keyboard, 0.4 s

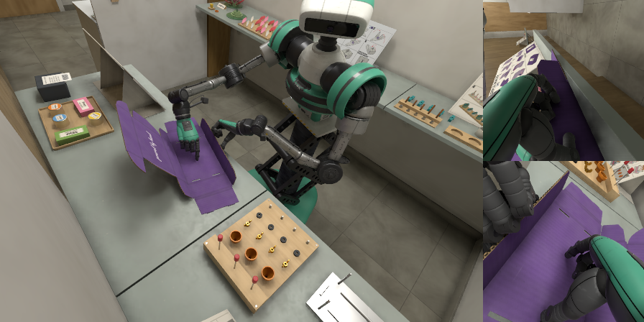R -127 739 734, -1 100 -1, 45 0 -89, 61, tips 16 -5 124, 15 98 125, 6 43 74, -10 40 66, -22 39 59. L -40 718 769, -68 66 -32, 42 0 -91, 32, tips 16 -14 107, 16 -79 108, 7 -44 75, -10 -40 66, -21 -39 60. Base. Camera 1574, 8 73 68, 99 -11 0

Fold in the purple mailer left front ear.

R> x15 L> d23 f11 s5 j1 x1 index 0 1 -1
